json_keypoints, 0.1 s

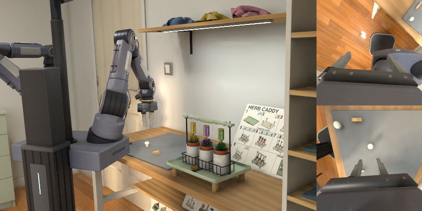R 454 -175 144, -1 0 -100, 93 -37 -1, 40. L 222 270 338, 0 0 -100, 0 -100 0, 110. Base. Camera -1239 -980 564, 90 39 -17, 39 -92 -4
{"right": {"points": [454.5, -175.7, 264.0, 425.8, -164.3, 144.2, 482.0, -186.5, 143.8]}, "left": {"points": [221.9, 270.1, 457.7, 221.7, 205.1, 337.6, 221.7, 335.1, 337.7]}, "base": [0.0, 0.0, 0.000]}

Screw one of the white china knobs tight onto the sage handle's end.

{"right": {"points": [468.5, -156.5, 218.6, 438.4, -151.2, 98.7, 498.0, -161.5, 98.6]}, "left": {"points": [222.0, 270.1, 457.7, 221.7, 205.1, 337.7, 221.7, 335.1, 337.7]}}
